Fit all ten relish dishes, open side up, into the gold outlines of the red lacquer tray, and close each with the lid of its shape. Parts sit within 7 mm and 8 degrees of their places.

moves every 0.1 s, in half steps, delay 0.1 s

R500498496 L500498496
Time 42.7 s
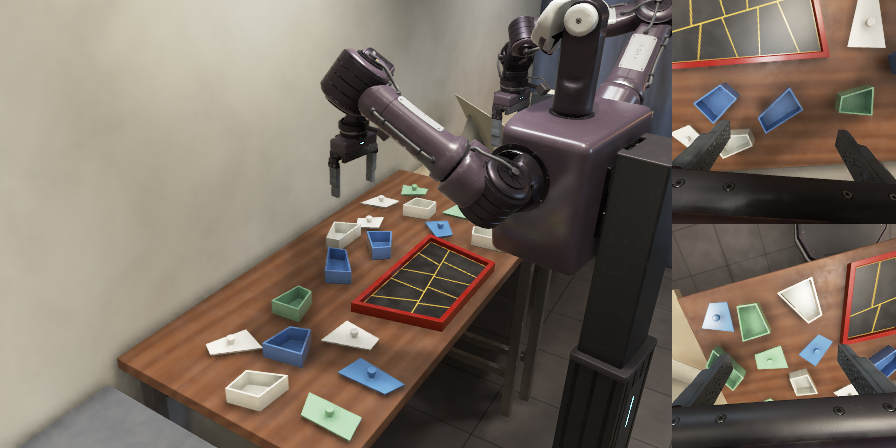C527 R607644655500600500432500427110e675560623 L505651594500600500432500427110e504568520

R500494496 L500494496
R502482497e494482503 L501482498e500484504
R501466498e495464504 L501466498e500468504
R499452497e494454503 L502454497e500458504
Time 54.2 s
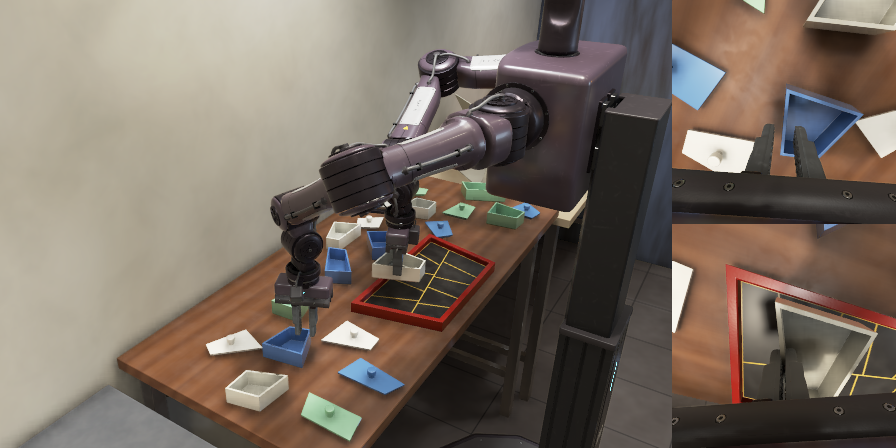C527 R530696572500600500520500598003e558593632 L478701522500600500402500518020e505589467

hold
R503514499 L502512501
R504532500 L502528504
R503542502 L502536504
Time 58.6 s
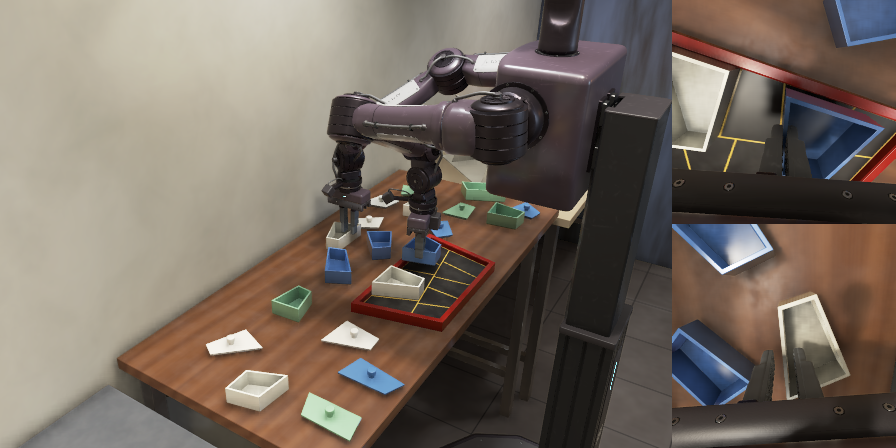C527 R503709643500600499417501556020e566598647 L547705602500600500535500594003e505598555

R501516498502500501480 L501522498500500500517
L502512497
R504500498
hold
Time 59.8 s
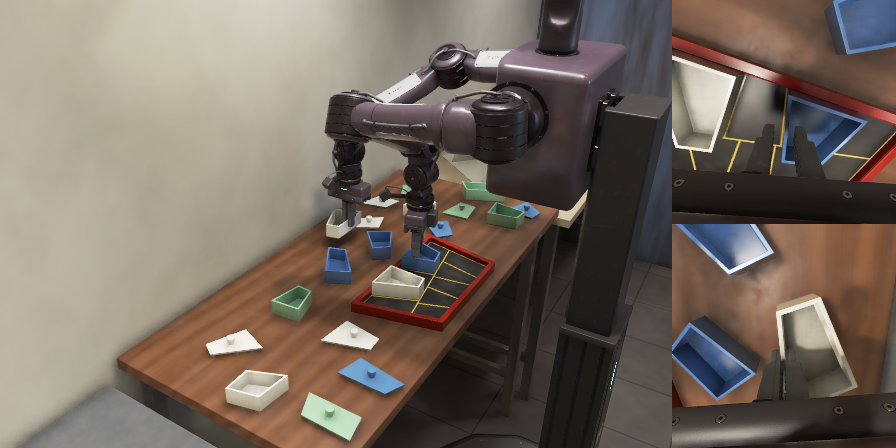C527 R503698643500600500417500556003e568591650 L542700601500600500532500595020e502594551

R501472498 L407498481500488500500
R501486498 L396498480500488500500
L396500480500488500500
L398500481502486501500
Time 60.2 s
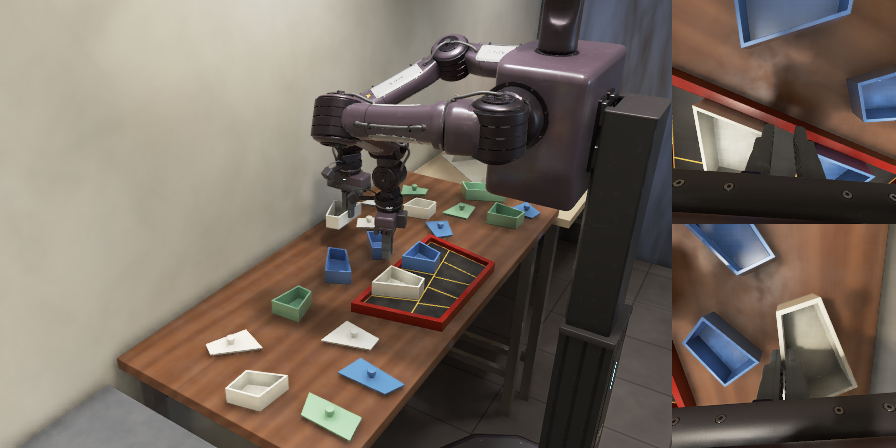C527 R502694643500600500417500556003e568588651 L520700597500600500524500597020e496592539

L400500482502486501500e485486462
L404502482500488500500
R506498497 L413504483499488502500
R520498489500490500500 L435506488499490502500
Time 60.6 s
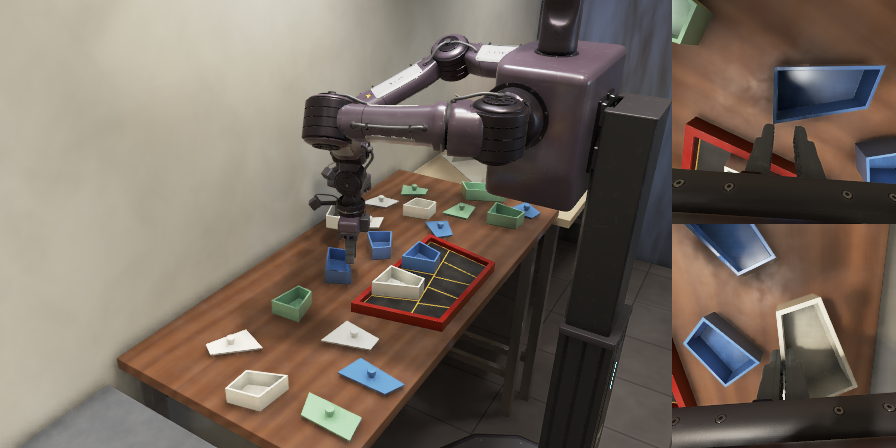C527 R503694643500600500417500556003e568588651 L498700594500600500513500599020e493590532

R541498477500480500500 L463506493
R569498464500466500500 L486502497
R591498450500454500500
R600498447500448500500
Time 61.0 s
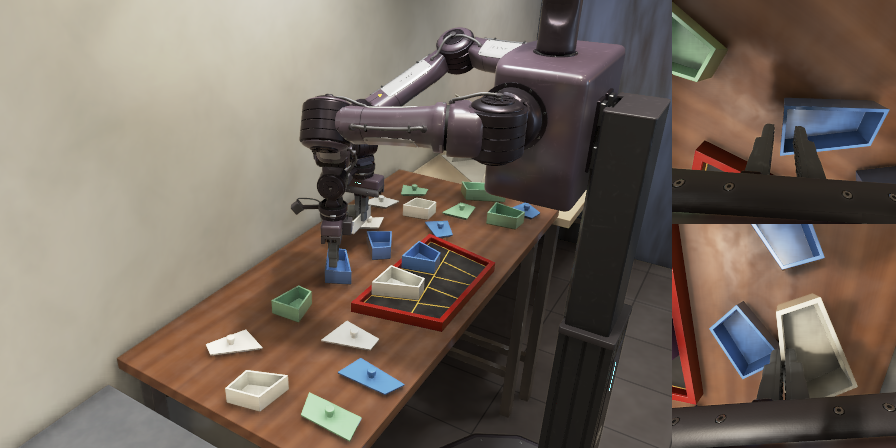C527 R516694635500600500406500534003e575584658 L493701593500600500512500599020e493590531

R601498445498448499500
R597500443498448499500
R597500443498448499500
R596498442500448500500
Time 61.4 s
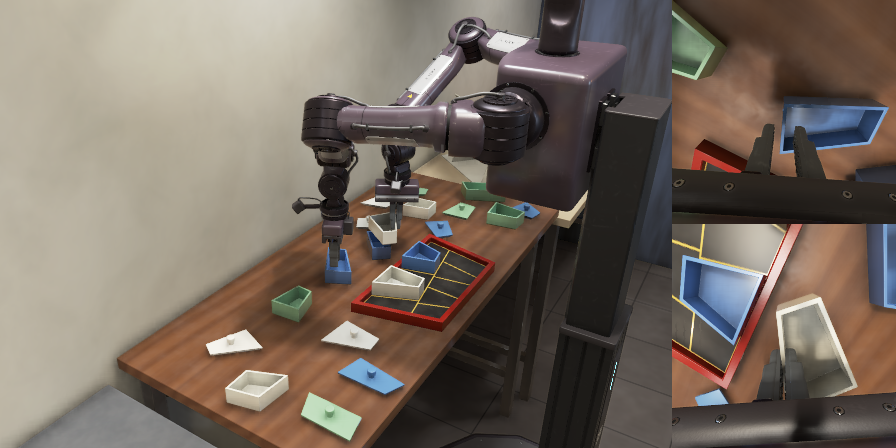C527 R535695625500600500400500498003e580581663 L493701593500600500512500599020e493590531

R599500444501448498500
R599500444501448498500
R596500445500448500500e492494493
R591502446498450499500e487496490
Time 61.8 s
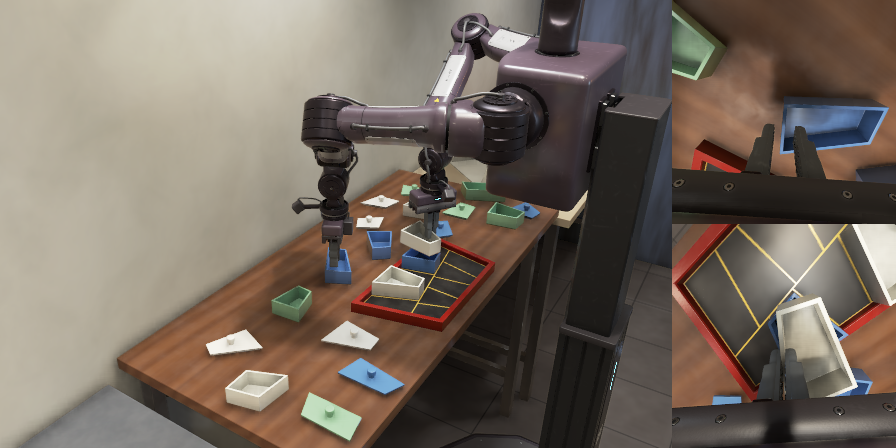C527 R560695611500600500411500454003e581578664 L493701593500600500512500599020e493590531

R583504451498456499500
R561504466500468500500
R538502478500480500500
R518502489
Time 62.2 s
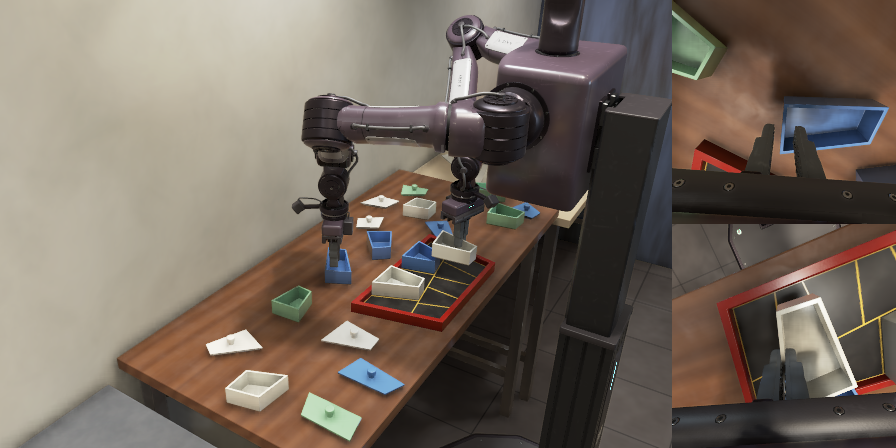C527 R573695603500600500425500434003e579579661 L493701593500600500512500599020e493590531

R506500497500498500500
hold
hold
R501516498 L502512497500498500500
R500536496500502500500 L502526497
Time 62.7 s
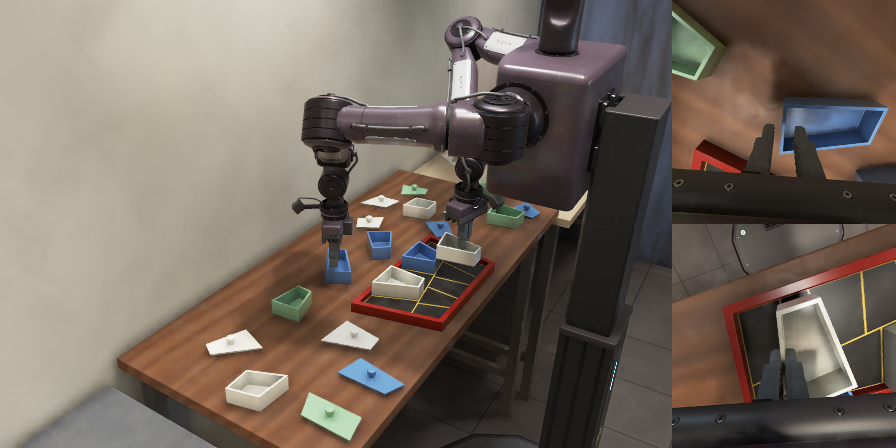C527 R574696603500600500427500432003e578580661 L493701593500600500512500599020e493590531

R499546497 L501536498
R500546500 L501536498
R503536499 L503528499
R503522499500500500517 L503516499502500501480
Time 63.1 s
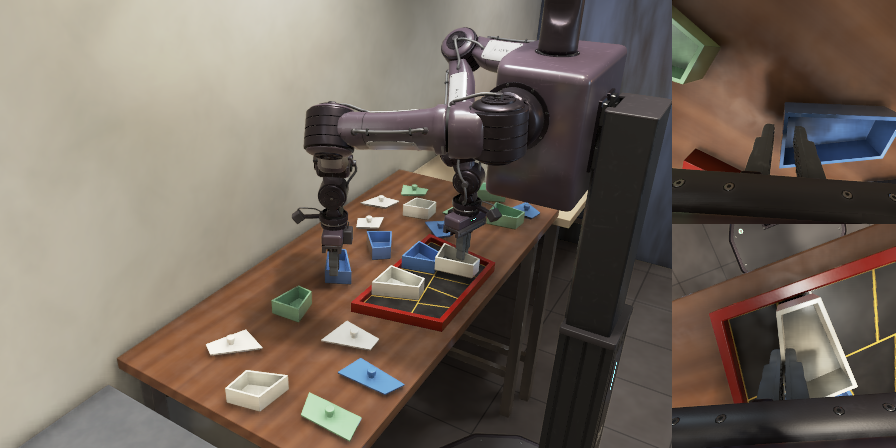C527 R574706602500600500426500432003e576589659 L493710592500600499511501599020e494596533

R503510499 L503508499
hold
hold
hold
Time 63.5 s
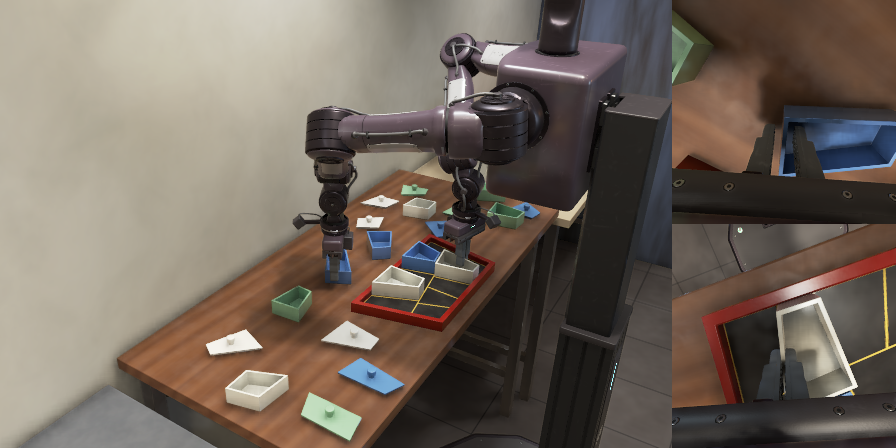C527 R574708602501600500426500432003e576590659 L493711593500600500511500599011e494597533

hold
R501494498 L501492498
R501470498 L501468498
R501448503502502501500 L504444498500498500500
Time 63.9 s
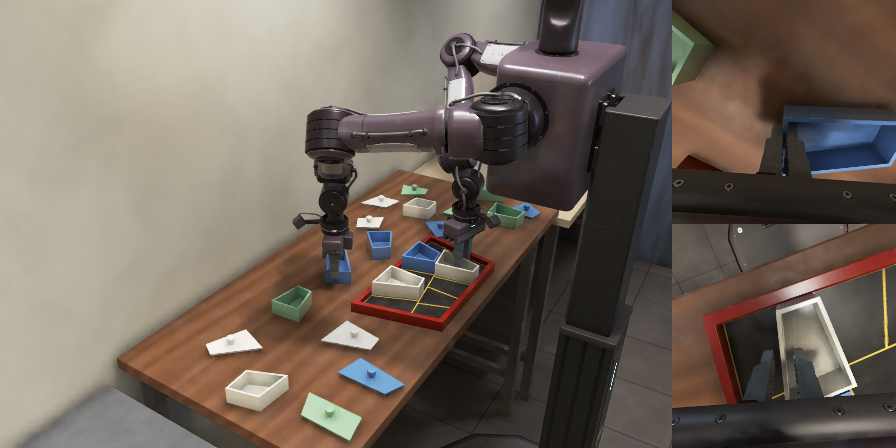C527 R574708602501600500426500432020e576590659 L493711593500600500511500599003e494596533

R497458521502510501500 L515434490500490500500
R491478548500522500500 L528438479500480500500
R483492582500538500500e587490561 L543454469500468500500e493480468
R474498610500550500500e623518575 L555472460500458500500e492490466
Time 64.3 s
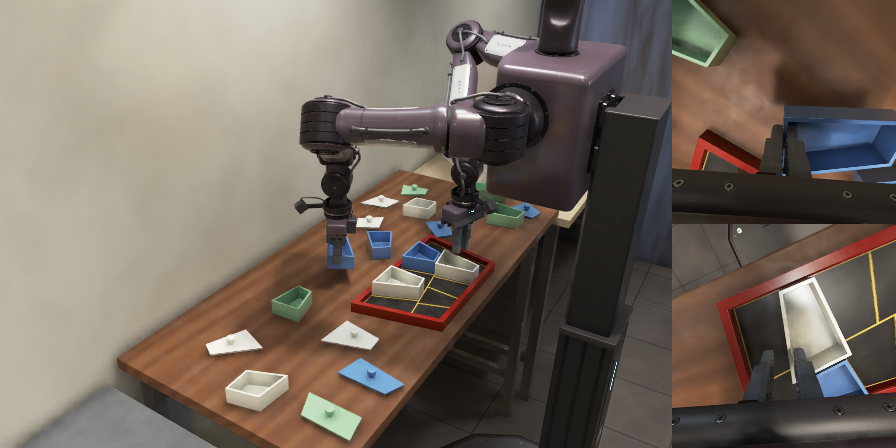C527 R572700608500600500421500439020e581582664 L496698590500600500503500600003e492590527

R473500623500556500500e622522561 L564486456498452499500
R474500626500556500500e602514540 L564494456498450499500
R472500622500556500500e577508523 L562500452500452500500
R472500622500556500500e553500512 L562500452501452498500
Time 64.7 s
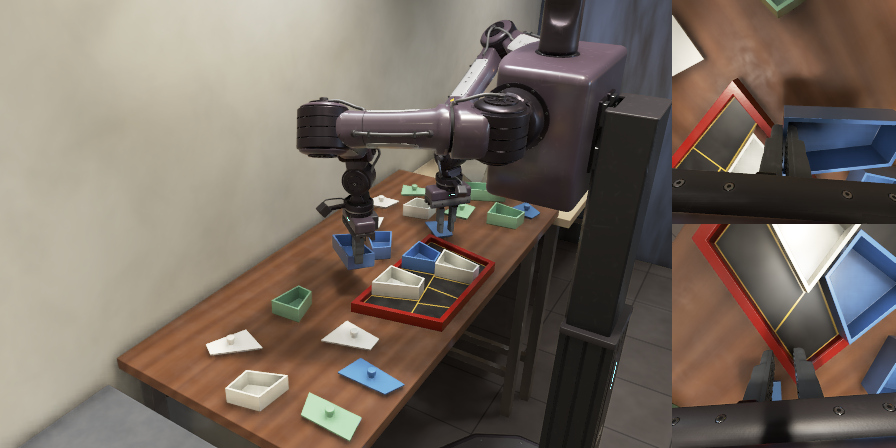C527 R566700634500600499403500476020e607585677 L509694581500600499468500595003e491589519

R470498621502556501500 L561500450501450498500
R470496621502556501500 L560500451500450500500
R473500620502556501500 L562500452500452500500
R473502620502556501500 L563500455500452500500
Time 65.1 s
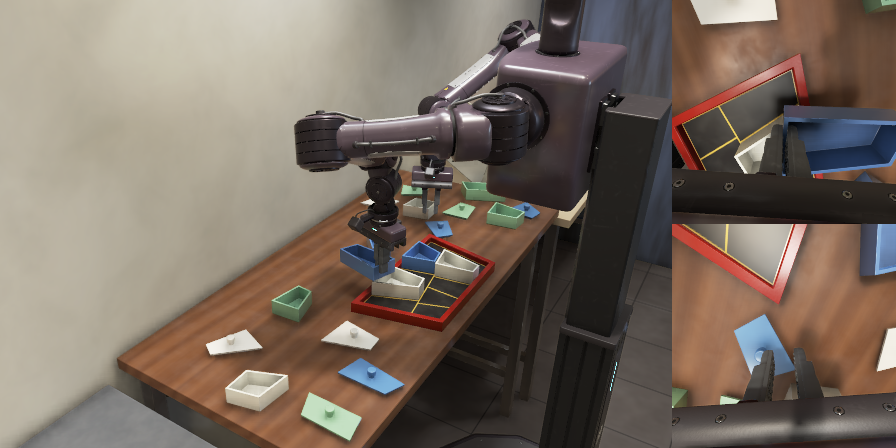C527 R558700665500600499403500525020e617586679 L524694569500600500431500573003e490594511

R471502615500554500500 L559502458500454500500
R475504603500548500500 L553504459500458500500e502514497
R482506575503534499500 L539504467498470499500
R490504542503520499500 L523504481498482499500
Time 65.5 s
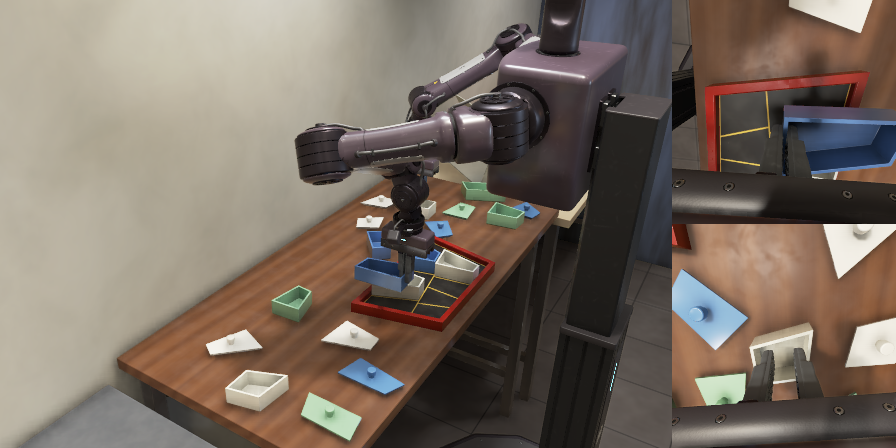C527 R553701690500600499420501560020e612589678 L536695561500600500411500546003e491598510

R495500518502510501500 L511502488500492500500
hold
hold
R502498497
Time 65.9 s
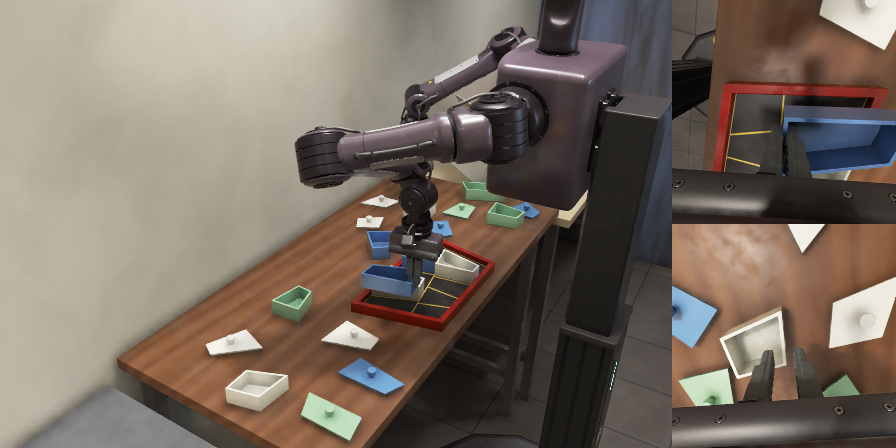C527 R551701694500600500425500566020e611589678 L538696559500600500409500541003e491599510

hold
hold
L498500499
R500498496
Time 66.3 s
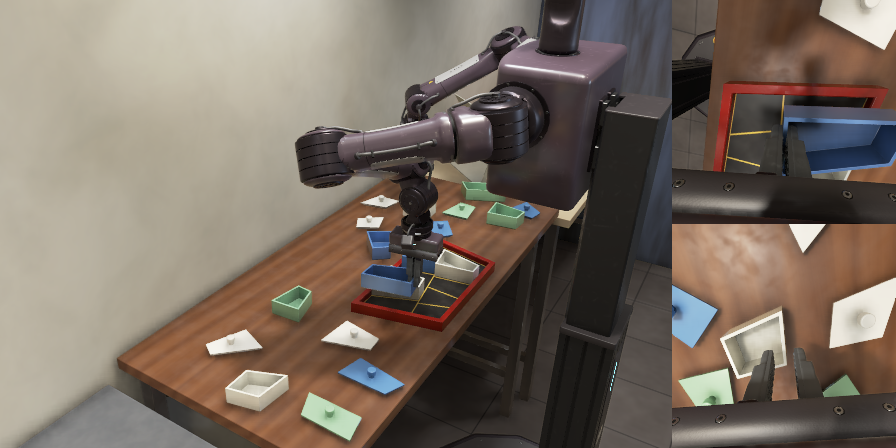C527 R551702694500600500424500565020e611589678 L538696559500600500409500542003e491599510

L500500496
hold
hold
hold
R501512498 L503516499500498500500
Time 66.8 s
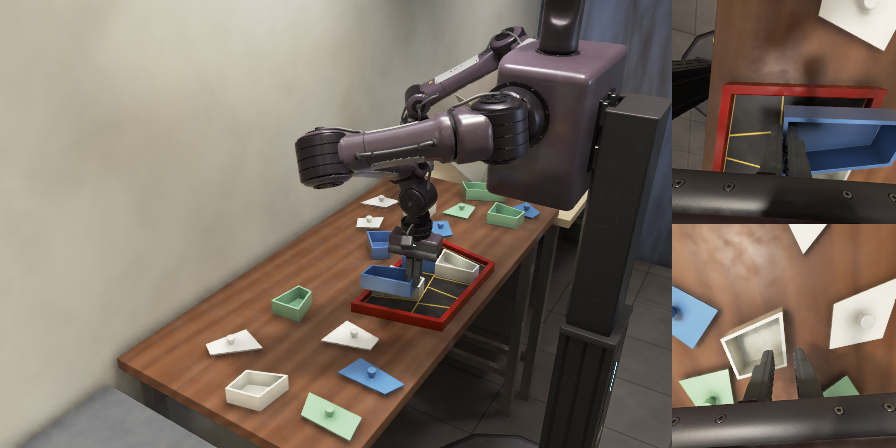C527 R551701694500600500424500565020e611589678 L538696559500600500409500542003e491599510

R501526498 L503534502
R501534498 L502544501
R503536499 L501546498
R501528498 L500536496
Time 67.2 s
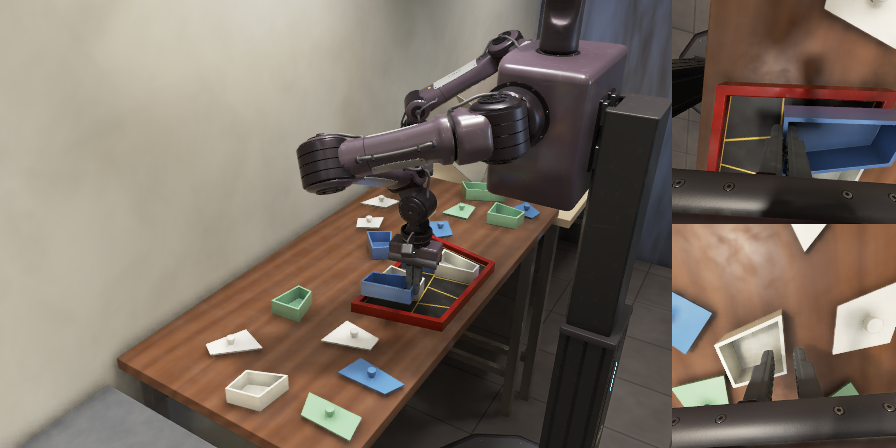C527 R551708694500600500424500565020e609593677 L538704559500600499409500541003e492604511

R502516497500500500480 L502522497502500501517
R502506497 L501510498
hold
R501498498
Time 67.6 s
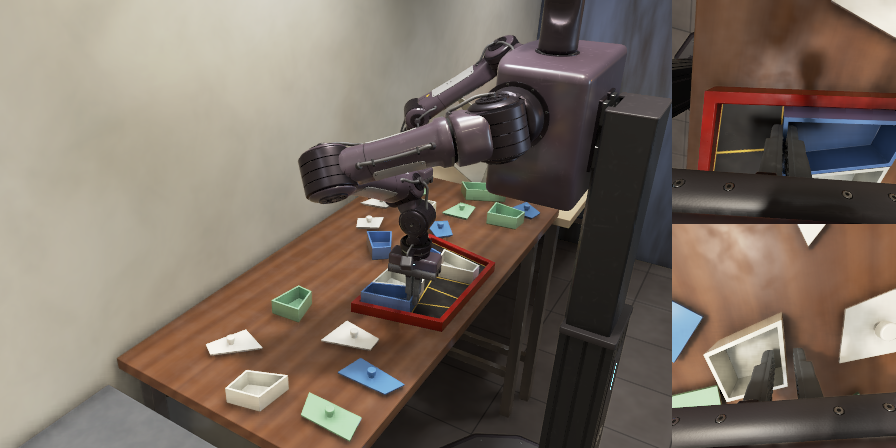C527 R551712694500600500424500565006e608595677 L538708559500600500409500541015e493606511

hold
hold
R501492498 L501496498
R501468498 L501470498
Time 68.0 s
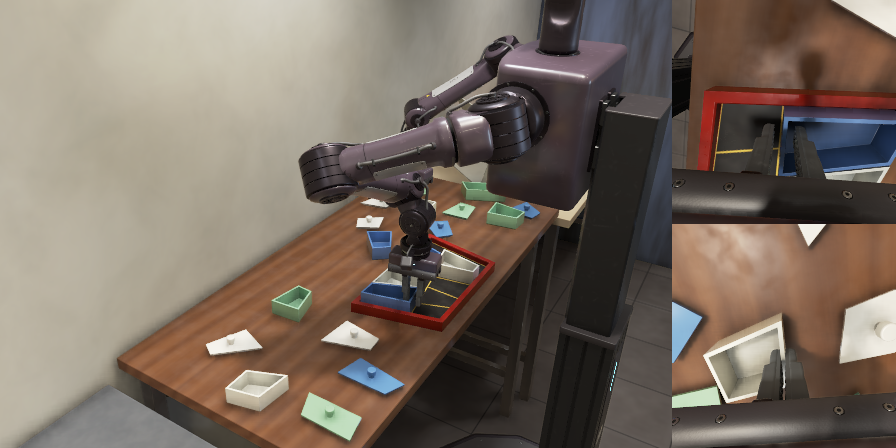C527 R551711694500600500424500565003e608595677 L538708559500600500409500541020e493606511

R501444494500502500500 L500448496500498500500e490468494
R503432474500514500500 L489458487500492500500
R504436449500528500500 L474480476500484500500
R502452416501548498500 L455492463500472500500
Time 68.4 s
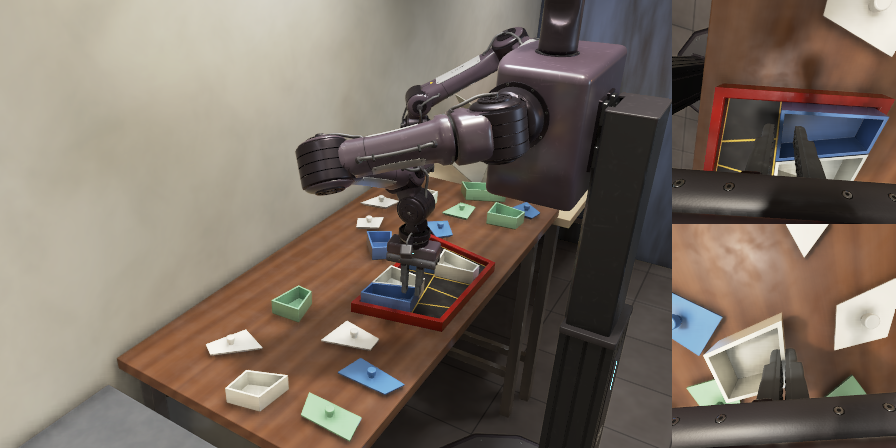C527 R552698689499600500432500573003e614588679 L536700557500600500406500535020e492600505

R501470390501566498500e506496501 L437498450500460500500
R502486379500572500500e496506500 L432500445500456500500
R503496377500574500500e488516498 L432500445500456500500
R505500378498574499500e475520495 L430500449500456500500
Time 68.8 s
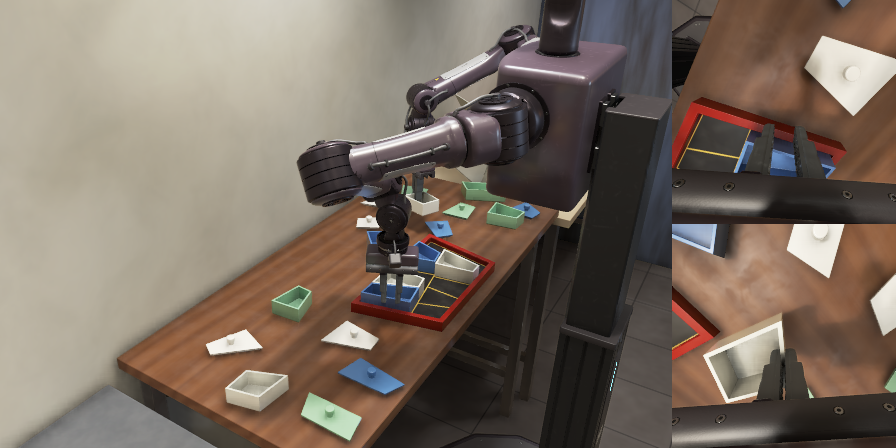C527 R552694663500600501479499598003e615589679 L521700546500600500400500503020e495596485

R504500380497574501500 L430500449500458500500
R504500380499574502500 L433498448500458500500
R504498380500574500500 L433498448500456500500
R504498380500574500500 L433500448499456502500
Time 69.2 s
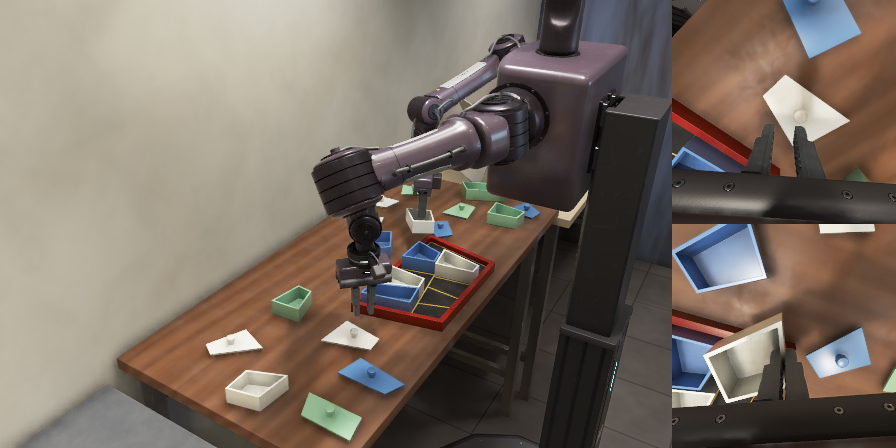C527 R553694640499600500528500596003e610593678 L507700536501600500404501474020e501594473

R504500380500574500500e429528471 L433500448499458502500
R504500380498574499500e415508463 L435500449500458500500
R505498383498574499500e404494450 L434498451500456500500
R506498381500574500500e400492438 L432498450499456502500
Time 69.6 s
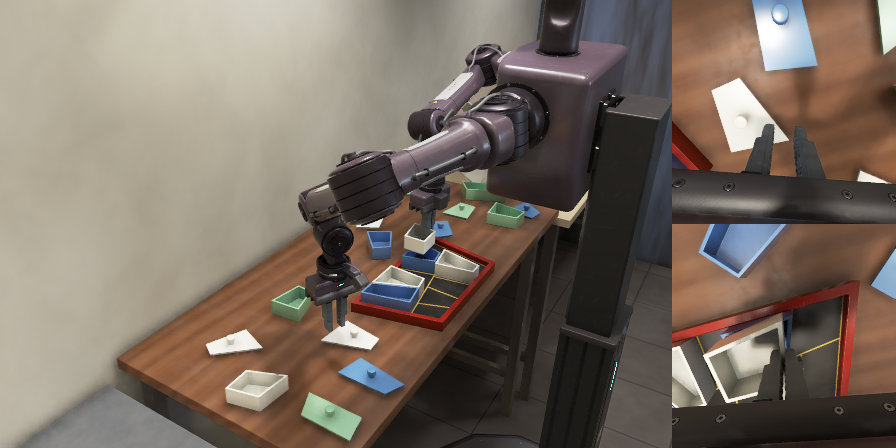C527 R553694613500600500575500566003e594598671 L492700524501600500418500443020e507592464

R506500381500576500500e400492424 L433498448499458502500
R505498383500576500500e410500416 L435498449500458500500
R507498384500574500500e419504408 L436498452500456500500
R506500381499574502500e425498397 L436498452499456502500
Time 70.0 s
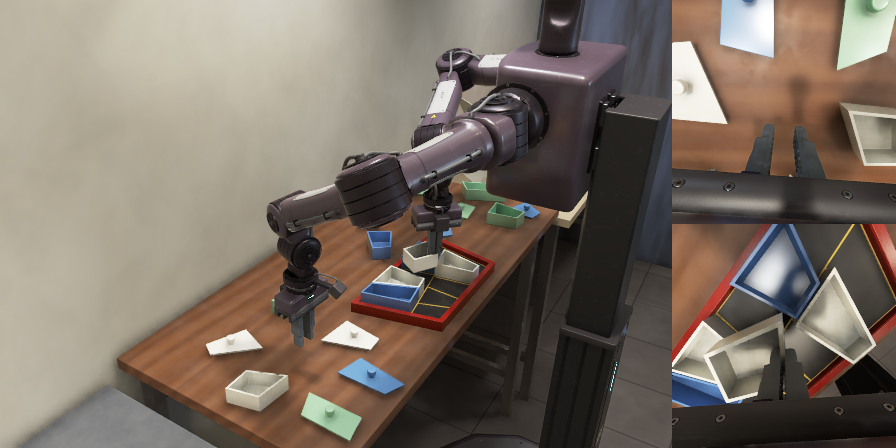C527 R554694583500600501600500508003e568598649 L474700511501600500445500416020e510591460

R506500381499574502500e437504393 L434498451499458502500
R506500388498570499500e450500393 L437502453500460500500
R508502398498564499500e466512402 L446504458500462500500
R505504427499548502500e483522433 L462504469499472502500
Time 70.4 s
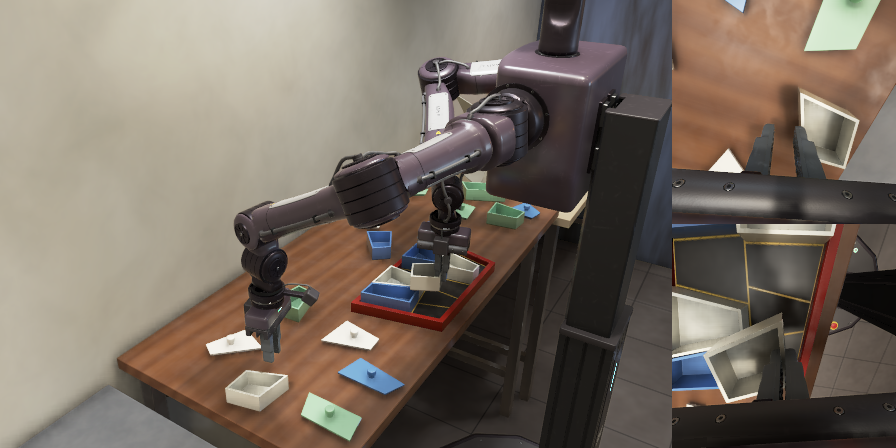C527 R554695558501600501590500457003e556599626 L460701500501600500474501403020e509591462

R504504456499530502500 L478504483499484502500
R503500483 L491500495
L500498500
R503498502500502500500
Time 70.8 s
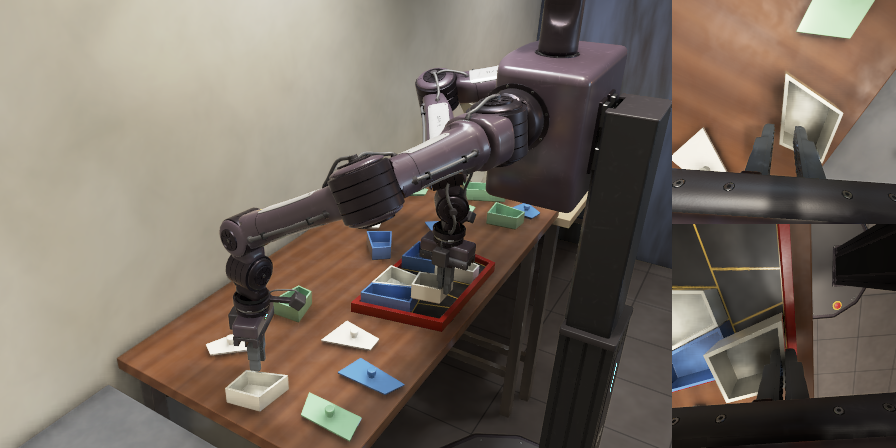C527 R555696552500600500584500445003e555601621 L456702498500600500481500402020e508592463

hold
hold
R503500499
hold
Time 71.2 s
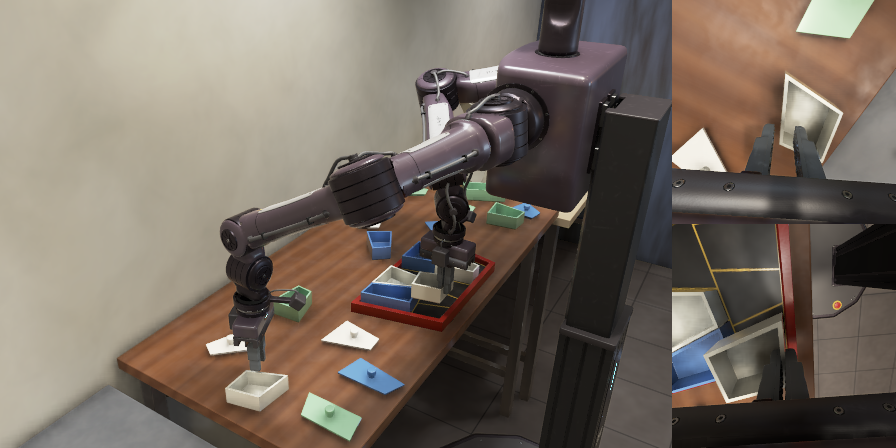C527 R555696552500600500583500444003e555601620 L456702498500600500481500402020e508592463

R503500502 L505496503
R504500505 L507496504
hold
hold
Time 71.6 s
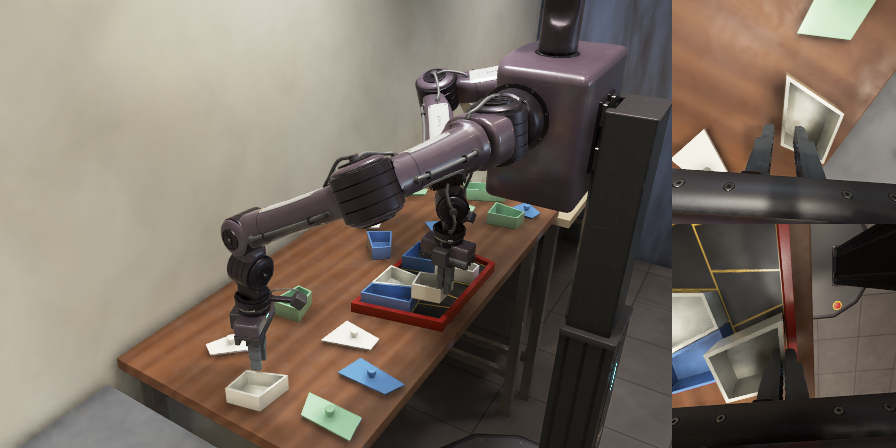C527 R555696552500600500583500444003e556601621 L457701498500600500481500402020e508592462

hold
R503516499 L502512501
R504534498 L500526500500498500500
R503544499 L500532500
